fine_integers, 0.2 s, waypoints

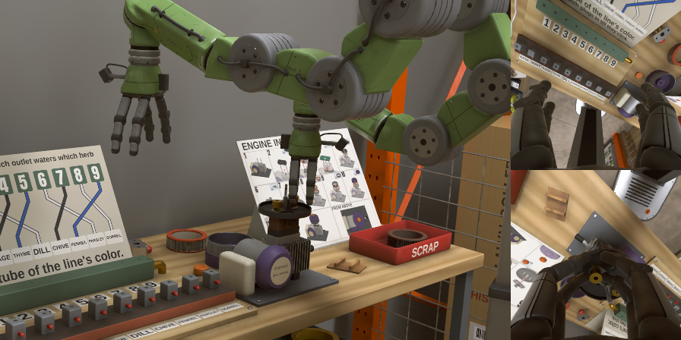R 419 -264 193, 0 0 -100, -35 94 0, 13, tips 18 -14 146, 18 14 147, -18 16 148, -18 -18 147. L 628 51 332, 0 0 -100, 14 -99 0, 126, tips 18 74 147, 18 -74 147, -18 -74 147, -18 74 147. Base. Camera -265 1408 635, 42 -88 -21, -90 -44 5
41939,-26445,19313,-5519,30895,-33,1291,1842,-1448,14639,1842,1443,14659,-1842,1634,14756,-1842,-1783,14726,62812,5079,33215,-31306,-2229,-41,12610,1842,7400,14658,1842,-7409,14653,-1842,-7408,14653,-1842,7407,14654,0,0,0

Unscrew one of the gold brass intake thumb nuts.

42126,-26702,19240,-8456,30230,-17,455,1842,-1048,14439,1842,643,14359,-1842,534,14356,-1842,-683,14326,62796,5052,33219,-31375,-2049,50,12610,1842,7401,14657,1842,-7408,14653,-1842,-7409,14653,-1842,7408,14653,44,-91,1
